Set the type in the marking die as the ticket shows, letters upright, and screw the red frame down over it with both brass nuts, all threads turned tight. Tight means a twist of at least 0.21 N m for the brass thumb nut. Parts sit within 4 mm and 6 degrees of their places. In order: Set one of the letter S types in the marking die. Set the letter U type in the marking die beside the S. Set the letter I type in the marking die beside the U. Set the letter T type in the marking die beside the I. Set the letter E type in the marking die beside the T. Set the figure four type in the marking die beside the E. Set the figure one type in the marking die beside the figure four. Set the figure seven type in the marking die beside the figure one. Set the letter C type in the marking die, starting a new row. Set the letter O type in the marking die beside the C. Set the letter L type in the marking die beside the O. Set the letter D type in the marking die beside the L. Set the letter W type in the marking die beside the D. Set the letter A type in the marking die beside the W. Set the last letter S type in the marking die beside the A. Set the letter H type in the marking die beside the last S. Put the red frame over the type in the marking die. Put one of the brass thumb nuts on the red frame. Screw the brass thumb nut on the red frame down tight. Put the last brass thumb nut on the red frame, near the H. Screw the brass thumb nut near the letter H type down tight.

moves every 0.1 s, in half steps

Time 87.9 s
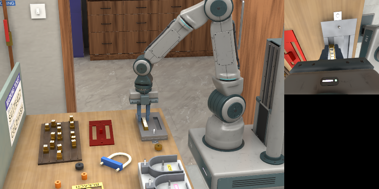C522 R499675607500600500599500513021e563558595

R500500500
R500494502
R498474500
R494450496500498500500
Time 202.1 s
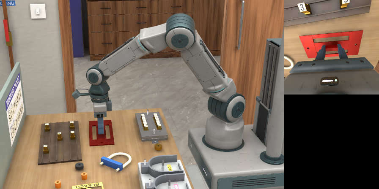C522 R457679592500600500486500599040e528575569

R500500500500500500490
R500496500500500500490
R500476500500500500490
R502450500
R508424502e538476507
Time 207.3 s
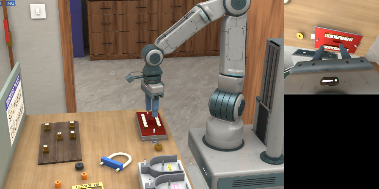C522 R507661594500600501454499589052e580558612

R512498426500412498500
R512500424498410498500e484502508
R512500424498412500500e480502506
R512500426498412500500e478500498
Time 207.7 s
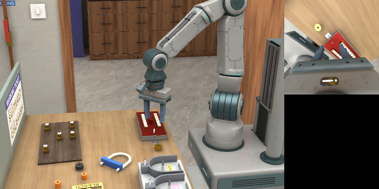C522 R509661580500600501414500551052e577558613

R512504424500412500500e476498483
R512510424498416500500
R512524432498434500500
R509536444498456500500
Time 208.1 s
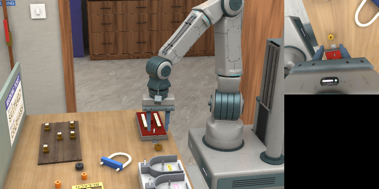C522 R512663565500600500400500496052e573557607

R507540460500478500500
R503536476500492500500
R500522490
hold
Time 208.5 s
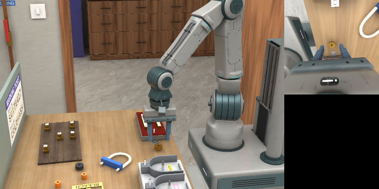C522 R513670559500600501401500486052e570557596

hold
hold
hold
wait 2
R500514506500500500490
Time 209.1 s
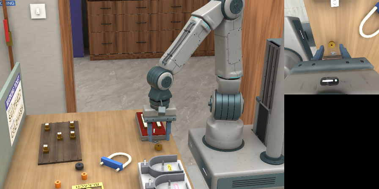C522 R512670559500600500401500486052e571557596

R498528510
R498534510
R498530506
R500528502
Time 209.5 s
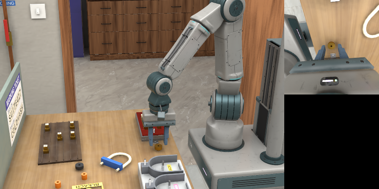C522 R512676561500600500401500486042e569557589

R500524500
R500516500
hold
hold
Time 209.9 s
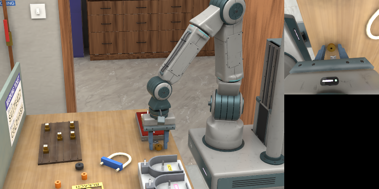C522 R512680561500600500401500486042e568558584

hold
R500498500500500500460
R500498500500500500460
R500500500500500500460
R500500500500500500490
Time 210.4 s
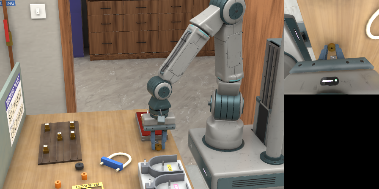C522 R512680561500600500401500486026e568558584

R500488500500500500490
R500466500500500500490
R500440502498490500500
R500422508498472500500
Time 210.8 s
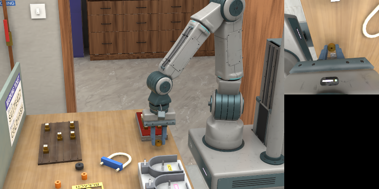C522 R512673561500600500401500484026e570557593

R498426518500450500500e508504610
R497446526502426500500e500508594
R497470530502410498500e492512576
R497486532500406498500
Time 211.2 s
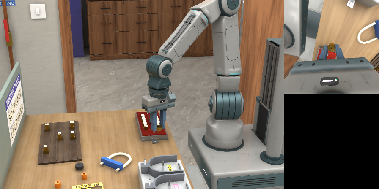C522 R512662566500600500420500440026e571558613

R497494530500404500500
R495498530500404500500
R497500530500404500500e472528575
R497502532500406500500e468536583
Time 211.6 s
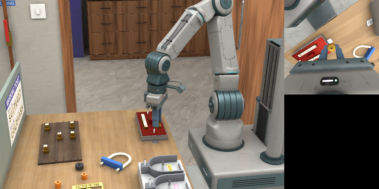C522 R511661572500600500475500403026e567563628

R497504534500404500500e464542587
R495508534500404500500e464550585
R495518534500424500500
R497530530500456500500
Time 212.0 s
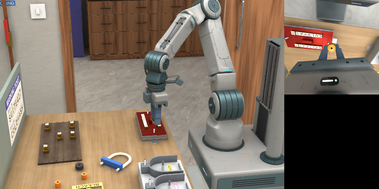C522 R510663579500600500538500408026e560572644

R500530520500482500500
hold
hold
hold
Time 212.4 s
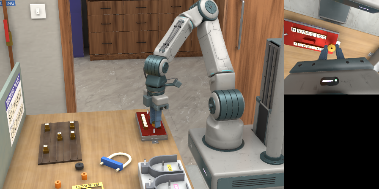C522 R510667582500600500545500411026e559574647

hold
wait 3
R498504500500468500500
R496506498500438500500e441558555
R494510498500428498500e410596580
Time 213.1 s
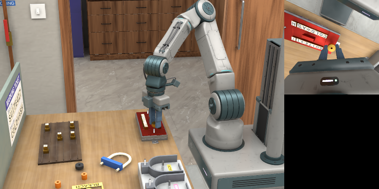C522 R510667581500600500557500418026e554578652

R492512498500438498500e406608572
R496514498500464500500e439574541
R500514500e474532513
R502508500502498502500
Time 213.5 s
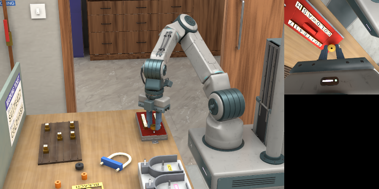C522 R509670581500600500582500443026e541594661

R500504500
R500500500500500500500
hold
R500500500
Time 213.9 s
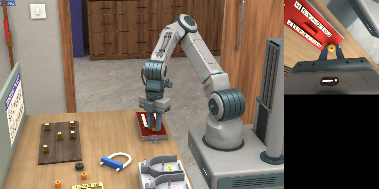C522 R509671581500600500583500444026e541594661

R500506500
R500514500
R500512500
hold
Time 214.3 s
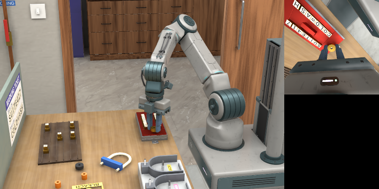C522 R509672581500600500582500443026e540594661

hold
R500504502500550500500
R500502502500600500500
R500502502502626500500
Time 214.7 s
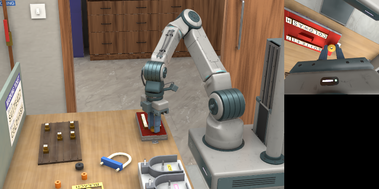C522 R509672581500600499551500414026e544588658

R500500502502628500500
R500500500502628500500e554428431
R500500500502628500500
R500500500500628500500
